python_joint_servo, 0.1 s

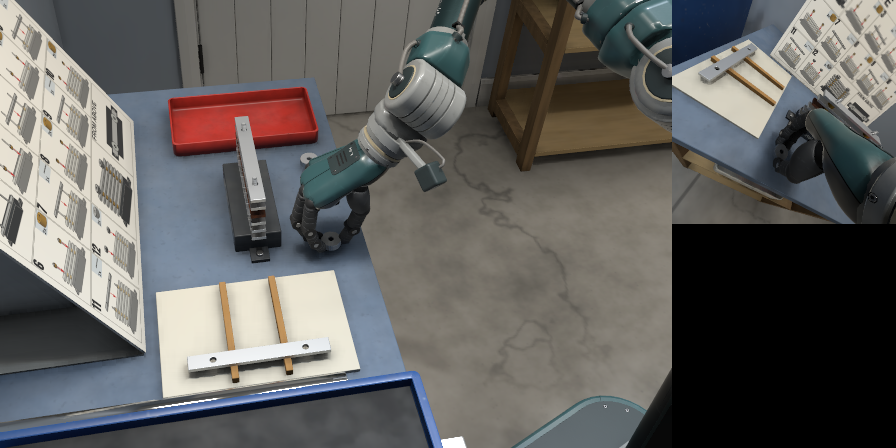R joints 38 103 -53 135 50 -57 76, 393 -366 20, 0 1 -100, 92 -39 0, 17, tips 14 30 124, 23 62 125, 6 62 125, -10 43 56, -22 42 51. Torso joints 555. Camera 825 211 782, -42 -56 -72, -82 57 5
arm.servo_j([0.660, 1.805, -0.919, 2.361, 0.870, -1.001, 1.320])
arm.gripper.move(0.017)
arm.move_thumb(0.014, 0.030, 0.124)
arm.move_index(0.023, 0.062, 0.125)
arm.move_middle(0.006, 0.062, 0.125)
arm.move_ring(-0.010, 0.043, 0.056)
arm.move_little(-0.022, 0.042, 0.051)
torso.move(0.555)

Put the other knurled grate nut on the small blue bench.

arm.servo_j([0.656, 1.803, -0.926, 2.360, 0.858, -0.998, 1.327])
arm.gripper.move(0.002)
arm.move_thumb(0.015, 0.044, 0.120)
arm.move_index(0.022, 0.054, 0.123)
arm.move_middle(0.006, 0.055, 0.122)
